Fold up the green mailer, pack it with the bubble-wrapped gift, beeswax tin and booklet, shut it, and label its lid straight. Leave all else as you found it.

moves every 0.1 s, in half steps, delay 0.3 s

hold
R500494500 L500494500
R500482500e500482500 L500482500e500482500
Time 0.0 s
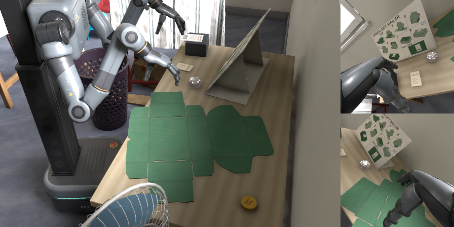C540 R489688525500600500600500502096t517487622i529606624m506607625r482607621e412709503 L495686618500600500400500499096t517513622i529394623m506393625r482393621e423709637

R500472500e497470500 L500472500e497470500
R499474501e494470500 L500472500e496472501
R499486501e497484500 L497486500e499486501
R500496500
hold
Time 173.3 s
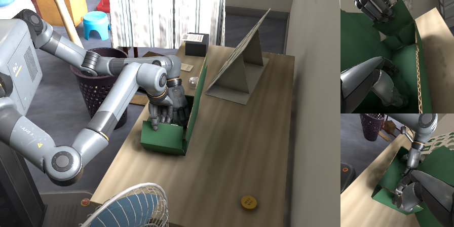C540 R486697469490593465534537587000t516535623i524548622m506551624r487553622e432668397 L501728508501600500469500595071t517498623i527411625m506411624r484410621e413692557

hold
hold
hold
R506504500
hold
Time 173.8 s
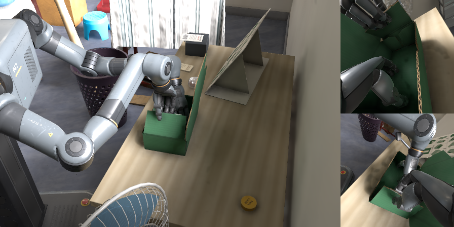C540 R489697479490593464534538586000t516536622i524549622m506551624r487553622e437667406 L501728508501600500469500595071t517498623i527410625m506411624r484410621e413692557

hold
Rt505522491i499491496m500492496r501490495
R504504496t502512496i500495498m500496498r500495498
R503504486t499500500i500500499m500499500r500499500
R502504479t500499500i500501500m500501500r500501500
R500504477t500499500i500502500m500502500r500502500
R499500476500500500500t500499499i500502500m500503499r500503500
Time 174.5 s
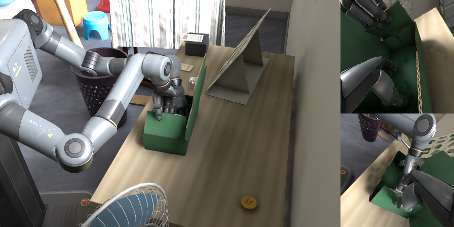C540 R489696478490593464534537586000t516535622i524549622m506551624r487554622e436667406 L501728508501600500469500595071t516498623i527411625m506411624r484410621e413692557

R498494472t500498499i500503500m500503499r500503500
R499482470503500500500t501491500i501511501m500511499r499510499
R499464473507500499500t501484501i502517502m500516501r499514499
R499450476508500500500t501482501i502521502m500520501r499516499
R500440480507500499500t500482501i502521502m500520501r498517499
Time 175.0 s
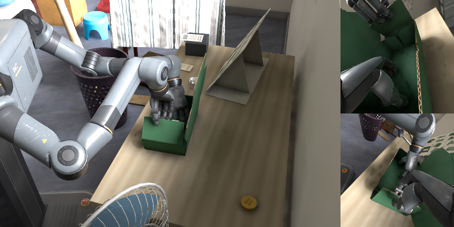C540 R487696471491593464534537586004t516532622i524552622m506554624r487557623e433668400 L501728508500600500469500595071t517498623i527411625m506411624r484410621e413692557

R503450489t500483501i502521501m500520500r498519499
R506478497501500501500t500483500i502520500m500520500r499516500
Rt500486500i502516500m500516500r499516500
R506504503t500493500r499511500
Rt500498500
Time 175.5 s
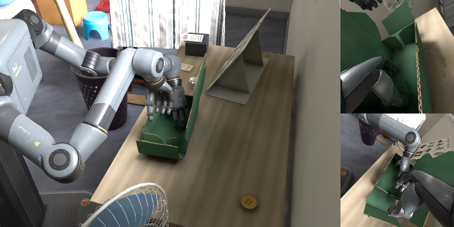C540 R486682465493595470535531589055t517509624i527580625m506581625r484580621e432664394 L501728508501600500469500595071t517498623i527411625m506411624r484410621e413692557

R503502492507502496500
R499498470520506489500
R495496455527510485500
R495498452530510485500
R495498455531510484500
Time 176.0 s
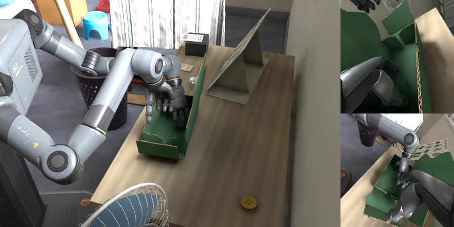C540 R485681465493596472536528589083t517497624i528597625m506597625r483597621e431665393 L501728508500600500469500595071t517498623i527410625m506411624r484410621e413692557

R496498456531510484500
R496500456530510485500
R496504456530510485500
R495510457530510485500
R494516456530510485500
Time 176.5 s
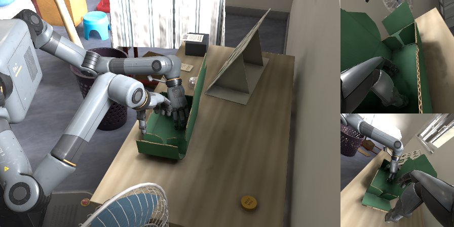C540 R483679452510599504547492588083t517497624i528596625m506597625r483597621e412674378 L501728508500600500469500595071t517498623i527411625m506411624r484410621e413692557

R495524455530510482500
R496536456530510482500
R495556457530510485500
R496578459529510486500
R496594462526510486500
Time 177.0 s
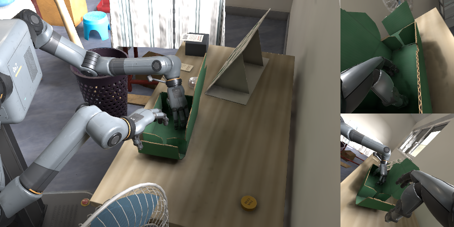C540 R481682441528591531550459576083t517497624i528596625m506597625r483597621e387686374 L501728508500600500469500595071t517498623i527411625m506411624r484410621e413692557

R496604465524510488500
R498584475519506490500
R502542490507502496500
hold
hold
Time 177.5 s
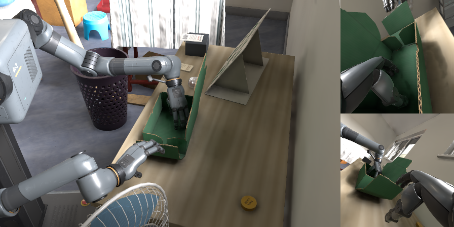C540 R479704430543575550550434557083t517497624i528596625m506597625r483597621e363699385 L501728508501600500469500595071t517498623i527411625m506411624r484410621e413692557

hold
hold
R514520520504494499500
R523534539507488496500
R530520549509482494500
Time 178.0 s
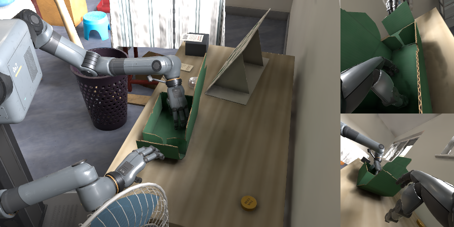C540 R479707430544574550549433556083t517497624i528596625m506597625r483597621e361700387 L501728508501600500469500595071t517498623i527411625m506411624r484410621e413692557

R533502551510476493500
R537500556514474492500
R540508561517472492500
R541520566516470493500
R539526563516472493500
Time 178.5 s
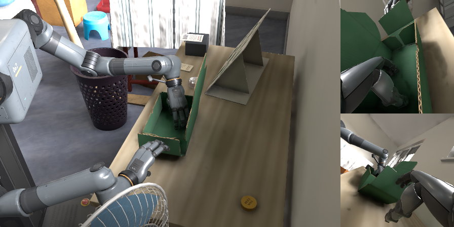C540 R484710441539567563536426557083t517497624i528596625m506597625r483597621e370703391 L501728508501600500469500595071t516498623i527411625m506411624r484410621e413692557

R525520540510484496500
hold
R504504501i500499500
hold
R507502504t500502500i500498500m500498500r500498500
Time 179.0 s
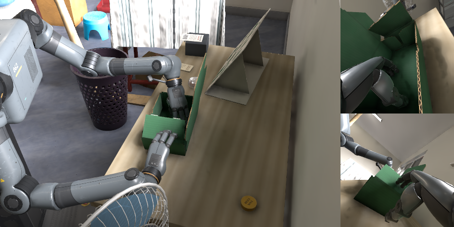C540 R491713456528555578519417552084t517497624i528597625m506597625r483597621e389705401 L501728508500600500469500595071t517498623i527411625m506411624r484410621e413692557

R511498517496500501500t500504500i500495500m500495500r500495500
R514494531494500503500
R514492537491500503500t500504500i500495500m500495500r500495500
R515492536490500504500t500503500i500495500m500495500r500495500
R514494534487500507500t500503500i500495500m500495500r500495500
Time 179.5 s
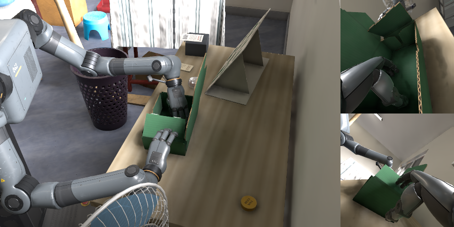C540 R492712458528557577519418554078t517499624i528595625m506594625r483594621e390705401 L501728508501600500469500595071t516498623i527411625m506411624r484410621e413692557

R511496531486500505500t500503500i500495500m500495500r500495500
R511498528484500504500t500503500i500495500m500495500r500495500
R511500526484502504500t500503500i500495500m500495500r500495500
R510502524483502505500t500503500i500495500m500495500r500495500
R510504524480502505500t500503500i500495500m500495500r500495500
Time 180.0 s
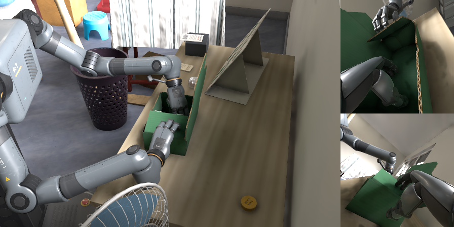C540 R494710466525565572522424561067t517504624i527588625m506588625r484587621e394704401 L501728508501600500469500595071t517498623i527411625m506411624r484410621e413692557

R511506523473502507500t500504500i500495500m500495500r500495500
R510508521467504509500i500495500m500501500r500495500
R510512516467504507500t500504500i500495500r500495500
R508516509469504505500i500498500m500499500r500496500
R507520507469504505500t500507500i500498500m500496500
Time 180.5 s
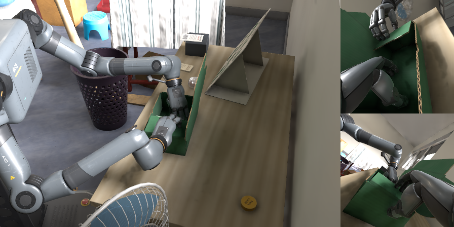C540 R495710472523578558526438574056t517508624i527580625m506580624r484580621e398700398 L501728508501600500469500595071t516498623i527411625m506411624r484410621e413692557

R508524506466502505500t500507500i500498500m500495500r500497500
R510526504469502505500i500497500m500496500r500497500
R508528503473502504500t500506500i500496500m500496500r500496500
R507528502476502504500i500495500m500496500r500496500
R507524499479502504500t501506500
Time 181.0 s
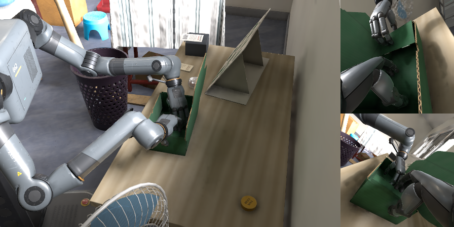C540 R496714473520594527532468589047t517513624i526575625m506577624r485573621e405695395 L501728508501600500469500595071t516498623i527411625m506411624r484410621e413692557

R507520499480500505500t501506499i500496500m500496500r500499500
R507518499482500504500t501506499i500496500m500496500r500499500
R507516499487500504500t500506499i500495499m500496500r500498500
R506514497491500506500t500507499i500495499m500496499r500499500
R506512497493500504500t500508499i500495499m500496499r500499500
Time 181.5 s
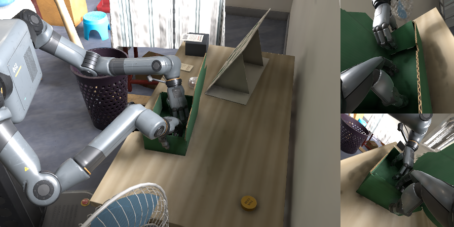C540 R496719472517598508534487593037t517518624i526570625m506573624r485569621e411692397 L501728508501600500469500595071t516498623i527411625m506411624r484410621e413692557

R506512497494500503500t500508499i500494499r500498500
R504514496496500501500t500508499m500496500
R506514494t500509499i500493499m500496500
R506514492496500501500t501510498i500493498m500495499r500498499
R504514490493498504500t501510498i500492499m500495499r500497499
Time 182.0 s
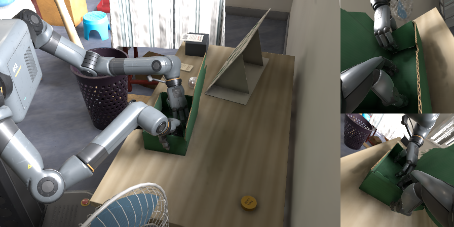C540 R497721471514599499534496594026t517524623i525566624m506568624r486568621e414691398 L501728508501600500469500595071t516498623i527410625m506411624r484410621e413692557

R504514487491498506500t501510498i499491498m500494499
R504514485491498503500t501509498i499490498m500494498 L499528504
Rt500509498i499489497m500493498r500497500
Rt500508498i499488497m500492498r500497499
R506510492t500509498m500492498r500497499 L500528503
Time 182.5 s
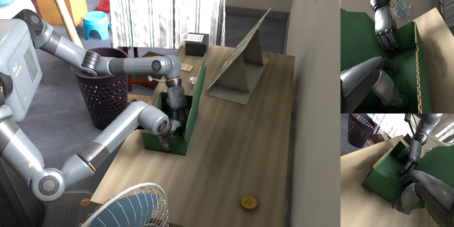C540 R496722469513599494532502595016t517531622i525563624m506565624r486566620e415690397 L501728508501600500469500595071t516497623i528410625m506411624r484410621e413692557

Rt501510497i499488496m500492497r500496499
Rt501511497i499487496m500492497r500497500
Rt501512497m500491497
Rt501513496i499486495r500497499
Rt501514496i499486495m500491497r500496499
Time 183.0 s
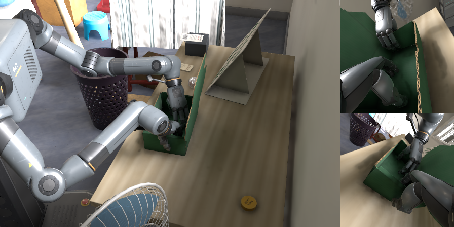C540 R496723469513599493532503595011t517534621i525560624m506562624r486563620e415690397 L501728508501600500469500595071t516497623i528410625m506411624r484410621e413692557

Rt501514495i499486494m500490496r500496499
Rt501515495i499485494
R507506496t502516495i499485494m500490496r500496499 L499528504
hold
L499518504
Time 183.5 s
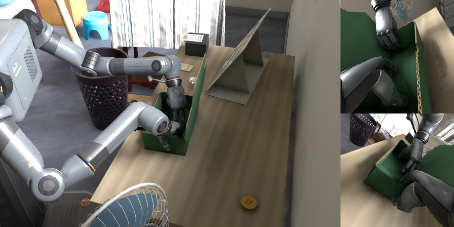C540 R496723468513599492532503595006t517536621i524558624m506560624r486561620e415690397 L501728508501600500469500595071t516498623i527410625m506411624r484410621e413692557

L496488504
L494456503
R501506499t502517493i499485494m500490495r500496499 L496428499500498500500
L492424494499494499500
L485428490497484497500
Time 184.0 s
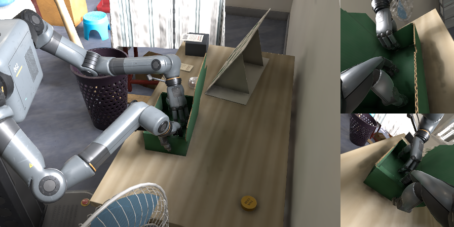C540 R497723468513599492532503595005t517536622i524557624m506559624r486561620e415690397 L500727509499600500469500595070t516497623i528410625m506410625r484410621e413692558

L480436488493476496500
L478440488493474496500
L476444487494472494500
L478446485494470494500e479520490
L483456488493476496500
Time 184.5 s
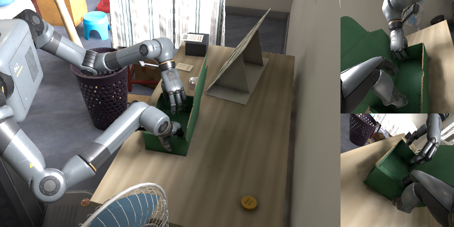C540 R497723468513599492532503595005t516536621i524556624m506558624r486560620e415689397 L496706507503600497456504590070t516496624i527410625m506410625r484410621e412692560

L492478494496488499500
hold
hold
hold
hold
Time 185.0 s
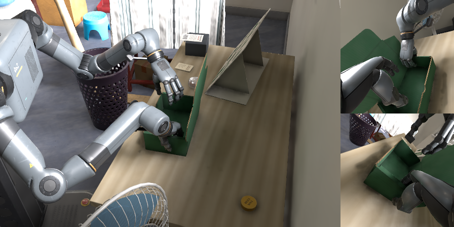C540 R497723468513599492532503595005t516536621i524556624m506558624r486560620e415689397 L492695504508599493440510579070t516496624i527410625m506410625r484410621e407696559

Rt502517495i499487495
L501502499
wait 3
Lt510494501i501494499m500498500
Lt539475498i502481496m500485500r499493500
Lt555449483i504459483m500462495r498480498
Lt546429464i505457477m500452486r497464490
Lt509424453i504468478m500455478r496460483
Lt485445464m500477485r497472484
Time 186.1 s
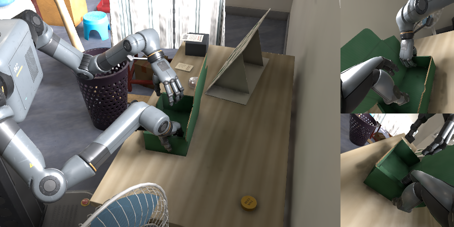C540 R497723468513599492532503595005t516535622i524556624m506558624r486560620e415689397 L492695504507599493440510579069t522494624i528407624m506409625r484410621e407696559

Lt484474483i500497496
Lt491494498i499507507m500501501r499492493
Lt497511509i496534524m500527516r501511508
Lt490525513i493566528m500579511r505556516
Lt479538510i492577518m500598475r508593492
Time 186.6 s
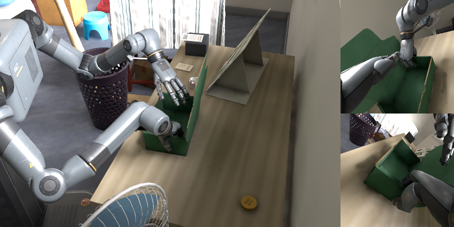C540 R497723468513599492532504595005t516535622i524556624m506558624r486560620e415689397 L492695504507599493440510579030t566402576i533359599m506352606r479364605e407696559

Lt466545499i494562503m500573453r507582459
Lt473534496r503544452
Lt484519494m500505482
Rt503516494i499487494m500490495r500497499 Lt490505493i500501500m500501495
Lt490504494r500500494
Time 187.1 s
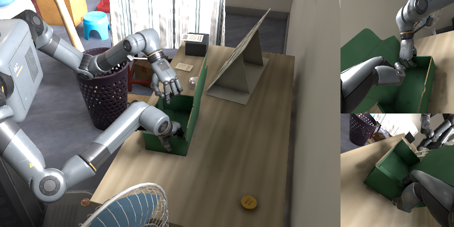C540 R497723468513599492532503595005t516535622i524556624m506558624r486560620e415689397 L492695504507599493440510579000t542435587i525438628m506451593r487449599e407696559

L492500489499488496500t491503495i501492503r500500496
L478500471496474493500t491503494
L469500463493470493500t491504496i501490504
L468500461493468493500t491503495i501489505
L468500464493468493500t492503496
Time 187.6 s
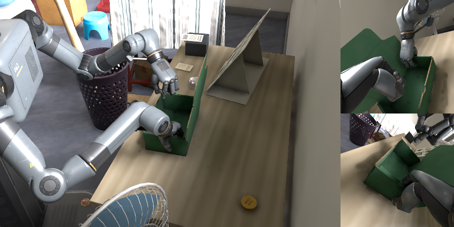C540 R497723468513599492532504595005t516535622i524555624m506557624r486559620e415689397 L492695504508599493439511578000t534454586i523461621m506456575r487460568e406697558

L469500463493468493500t492503495
L470504454493470493500t492504496i501486506e473516484
L473510443496472493500t492504494i501488505e483508491
L480516433497480494500t497500497i500497501e504498496
L488524428t498499498e517494495
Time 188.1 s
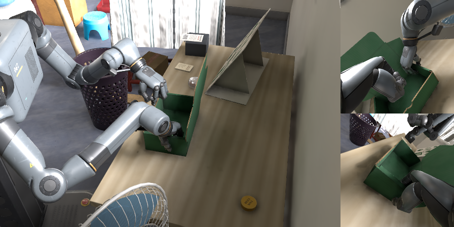C540 R497723468513599492532504595004t516535622i524555624m506557623r486559620e415689397 L484695494518598490420520556000t535455586i523465618m506456575r487460567e395705552

L498532441499498499500i500501500e513496487
L505536459t498499499i500501500
L505524479t499499499
Lt499499499
L500502500
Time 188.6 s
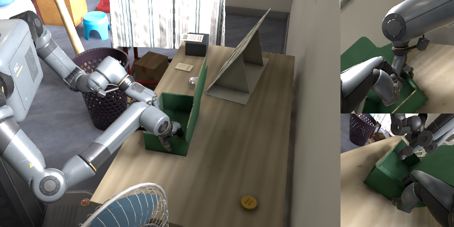C540 R497723468513599492532504595004t516535622i524555624m506557623r486559620e415689397 L478699477524597490412526540000t526458581i524451624m506456575r487460567e396705549

hold
Lt499499499i500501500
L501508501
L501518501
L501520501t500499500
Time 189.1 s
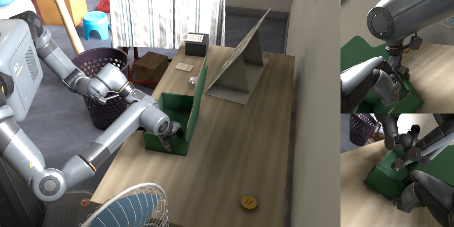C540 R497723468513599492532504595004t516535622i524555624m506557623r486559620e415689397 L479703473524596490412526540000t524457581i524452624m506456575r487460567e395706548

L500516500
L500512500
L500514500i500501500
Rt503517495i499486494m500489494r499497499
hold
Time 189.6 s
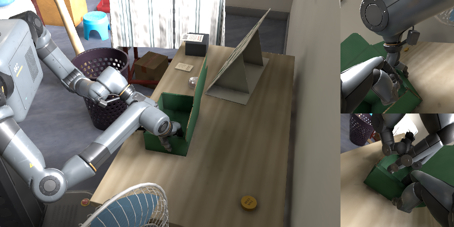C540 R497723468513599492532504595004t516535622i524555624m506557623r486559620e415689397 L479706473525596490412527539000t523456581i523453624m506456575r487460567e394706549

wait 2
Rt503515495i499488495m500490495r499498499 L500522500
Rt503512497i500491497m500491496r499498499 L500530500
Rt503510497i500492497m500492496r499499500 L500536500
Rt502508498r499499500 L503542500i500501500
R501506499500500503500t502507498i500493497m500493497r499500500 L503542500i500500501
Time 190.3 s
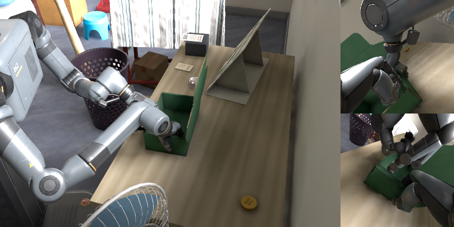C540 R497723468513599492532504595004t516535622i524555624m506557623r486559620e415689397 L479706473525596489412528539000t523456581i523453624m506456575r487460567e393707549

Rt502506499i500494498m500494498r500499500 L503538500
L503526500i500501500
Rt502505499i500494498m500494497 L503512500i500500501
Rm500495497 L503504500i500501500
Ri500495498 L501500499
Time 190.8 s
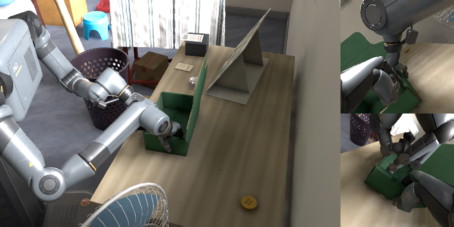C540 R497724468512599491532504595005t516534623i524556624m506557624r486559620e415689397 L479707473526596488413529539000t523456581i523453624m506456575r487460567e392707550

Rm500496498
L500506500
L500518500
Rt501505498 L500530500
R501502501 L500544500
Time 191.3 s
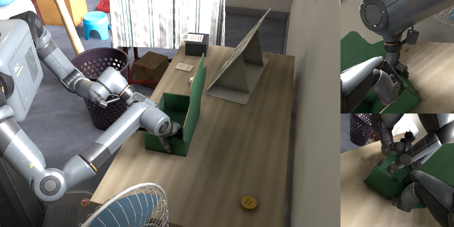C540 R497724468512599492532504595005t517534623i524555624m506556624r486559620e415689397 L479707473524596489412527539000t523456581i523453624m506456575r487460567e393707549

L500556500
Rt501506499 L501560501
hold
L503546503
R504502501 L503534503
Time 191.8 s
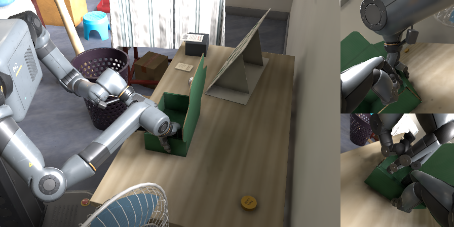C540 R497724468512599491532504595006t516533623i524555624m506556624r486558620e415689397 L479707473527595487413530539000t523456581i523454624m506456575r487460567e392707550

L504520501
L504510501
L503508500
Li500501500
L500508500
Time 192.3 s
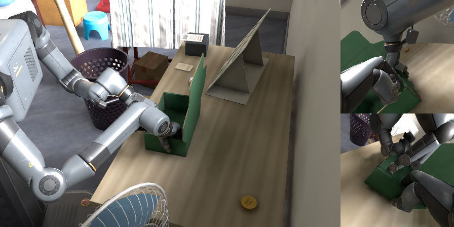C540 R497724468512599492532504595006t516533623i524555624m506556623r486558620e415690397 L479707473526596488412528539000t523456581i524452624m506456575r487460567e392707549

hold
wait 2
R500500500 Li500501500
R497500500
hold
hold
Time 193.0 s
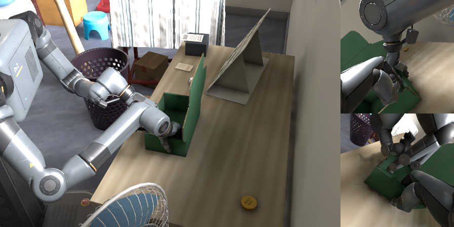C540 R497724468512599492532504595006t516533623i524555624m506556623r486558620e415689397 L479707473525596489412527539000t523456581i523453624m506456575r487460567e393707549

Li500501500
hold
Rt501504499i500498499m500498499
Rt501500500i500500501m500499500
R500498500t500499500i500501500m500501500r500501500 L500508500501500501500
Rt500498500i500502500m500502500r500502500
Rt500498500i500502499m500503500r500503500
Rt500497500i500503500m500503500r500504500
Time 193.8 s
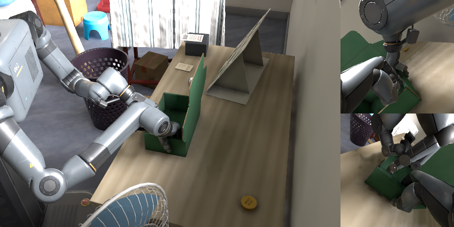C540 R496724468512599492532504595007t516532623i524556625m506557624r486558620e415690397 L479707473525596489412527539000t523456581i523453624m506456575r487460567e393707549

Rt501492500i501511500m500510500r499509500
Rt501487500i502517500m500515500r499510500
Rt501483500i502518500m500514500r499515501
Rt500484501i502518501m500517501r499512501
Rt500491500r499513501
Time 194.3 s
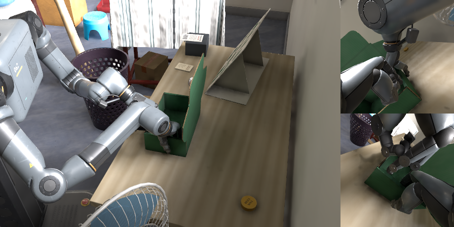C540 R496723468512599492532504595020t516526623i525563624m506564624r486565620e415689397 L479707473524596489412527539000t523456581i523453624m506456575r487460567e393707549

Rt500496500r499508500
Rm500503500
hold
hold
hold
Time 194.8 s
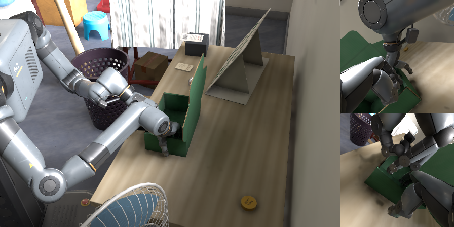C540 R496723468512599492532504595057t517510624i527584625m506583625r484583621e415689397 L479707473524596489412527539000t523456581i523453624m506456575r487460567e393707549

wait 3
R500500500
hold
R500498500
hold
hold
R503500500
hold
R500500500
R500498500
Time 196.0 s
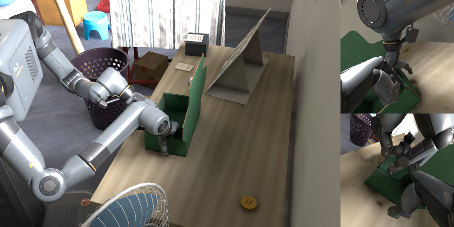C540 R496723468512599492532504595058t517509624i527584625m506584625r484584621e415689397 L479707473524596489412527539000t523456581i523453624m506456575r487460567e393707549

hold
hold
hold
R501484499t500495500i501505500m500506500r500505500 L498478510
R500468497t500494500i501506500r499506500 L498450527
R500460497 L505440554
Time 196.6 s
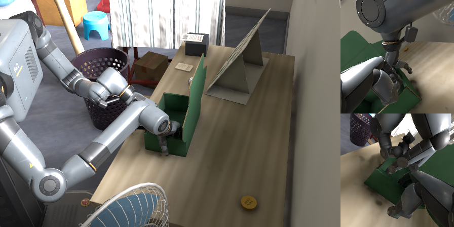C540 R496723468512599492532504595058t517509624i527584625m506584625r484584621e415689397 L479707473524596489412527539000t523456581i523453624m506456575r487460567e393707549

R499458499501502499500 L511450581i500501500
R494456500 L515458596i500500501
R490458501500500497500 L517462598e499486551
R490456501501500496500 L524470597
R489456503 L531478598
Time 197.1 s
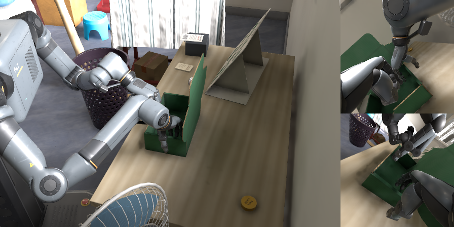C540 R496715467512599492533503594069t516504624i527590625m506590625r484590621e416687396 L480696484524597490412526540000t523456581i523453624m506456575r487460567e395705553

R486456503503500497500 L534484598
R487458501501500496500 L532486591
R493474501 L520492555
hold
L500500500
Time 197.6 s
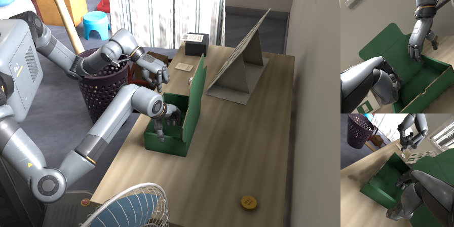C540 R493702468515599494533501594069t516504624i527590625m506590625r484590621e417685394 L487689511524597490412526540000t523456581i524452624m506456575r487460567e394701566

L500500497500500500500
L500500500
hold
hold
hold
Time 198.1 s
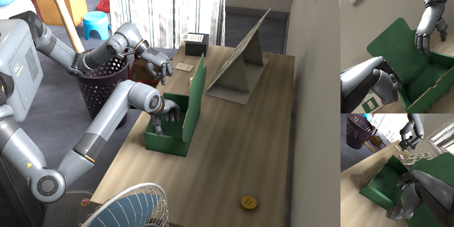C540 R493699468516598494533500594069t516504624i527590625m506590625r484590621e417685393 L490688518524597490412526540000t523456581i524452624m506456575r487460567e394700569

R499498499
hold
hold
hold
L514526520
L525552540500502500500
